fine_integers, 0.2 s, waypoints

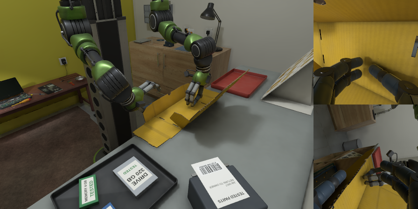R 339 -94 86, -5 96 -28, 13 29 95, 58, tips 0 -42 146, 12 32 146, -12 32 146. L 434 49 24, -1 -50 -87, 3 87 -50, 10, tips 0 14 145, 12 -13 146, -12 -13 146. Base. Camera 794 -556 435, -59 62 -52, 74 68 -3
33937,-9373,8643,-1153,-24184,-18040,5774,0,-4240,14563,1151,3244,14633,-1152,3243,14633,43449,4886,2448,508,30324,-8093,961,0,1356,14521,1151,-1315,14621,-1152,-1315,14621,0,0,0

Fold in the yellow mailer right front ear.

33290,-12823,6713,-1486,-23759,-18058,5162,0,-3533,14563,1152,3253,14629,-1151,3253,14629,42922,4695,1203,500,30273,-8162,3474,0,3849,15104,1151,-1307,14577,-1152,-1307,14577,-12,42,3
